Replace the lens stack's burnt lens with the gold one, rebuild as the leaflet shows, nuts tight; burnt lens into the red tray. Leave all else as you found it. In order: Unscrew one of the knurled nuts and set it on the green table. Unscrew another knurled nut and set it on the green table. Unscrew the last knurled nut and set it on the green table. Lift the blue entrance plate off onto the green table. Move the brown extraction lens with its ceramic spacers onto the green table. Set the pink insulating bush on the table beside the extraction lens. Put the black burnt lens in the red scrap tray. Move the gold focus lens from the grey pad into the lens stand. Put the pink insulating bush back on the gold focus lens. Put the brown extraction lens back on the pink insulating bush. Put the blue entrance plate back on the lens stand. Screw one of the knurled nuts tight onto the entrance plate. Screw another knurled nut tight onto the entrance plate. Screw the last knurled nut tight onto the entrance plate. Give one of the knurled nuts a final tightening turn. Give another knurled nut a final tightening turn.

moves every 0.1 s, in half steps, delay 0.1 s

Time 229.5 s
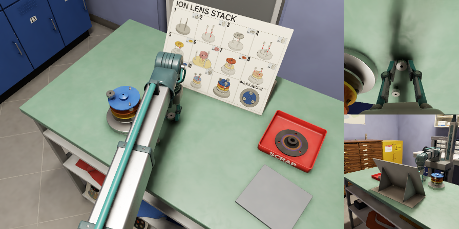C552 R498706410500600500597500474026e492651386

hold
hold
hold
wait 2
R500484500500492500500
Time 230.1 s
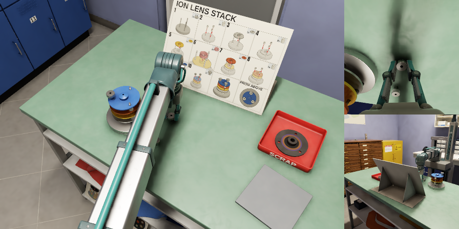C552 R498706410500600500597500474025e492651386

R500466500500482500500
R497446500500454500500
R496432499500426500500
R490424499500402500500
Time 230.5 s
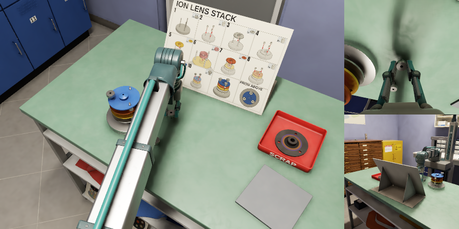C552 R498701410500600500599500488025e492647386

R487420499500390500500
R482420496500386500500
R476420496500384500500
R472422494500382500500
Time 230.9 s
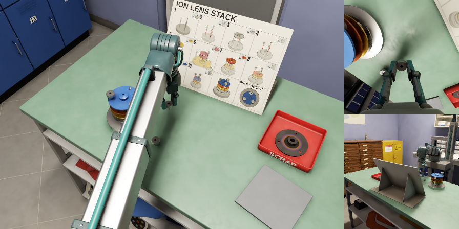C552 R496688410500600500589500545025e490637386

R466424494500382500500
R459428493500382500500
R455430491500382500500
R451434490500382500500
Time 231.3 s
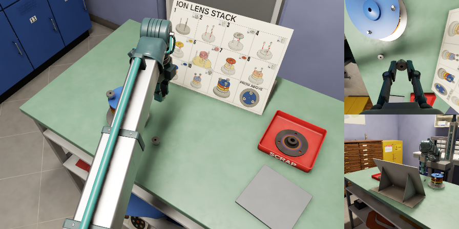C552 R490676409500600500544500590025e486626386

R445438490500382500500
R441444488500382500500
R435450488500382500500
R429462488500382500500
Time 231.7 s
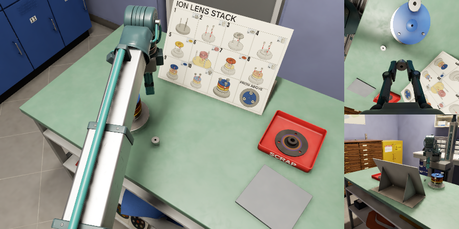C552 R481666407500600500480500598025e478617384

R425476487500382500500
R428500487499382501500
R438524488499386501500
R458544491499404501500
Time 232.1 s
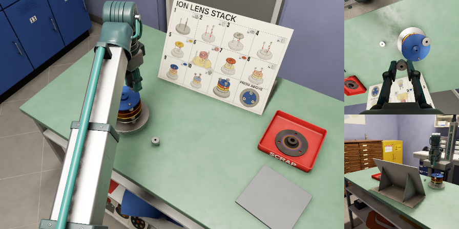C552 R470663405500600500425500566025e468613382

R475556494501426501500
R490556499501454501500
R496548499
R499532501
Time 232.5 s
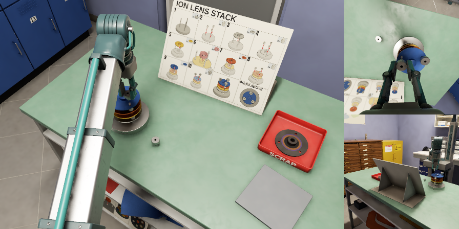C552 R466671405500600500405500532025e464620381

hold
R500506500
hold
hold
hold
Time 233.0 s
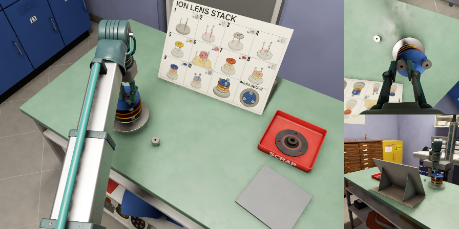C552 R466675405500600500405500530025e463624380

R501500499
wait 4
R499502499
R499506499
R500510500
R500512500
R500512500
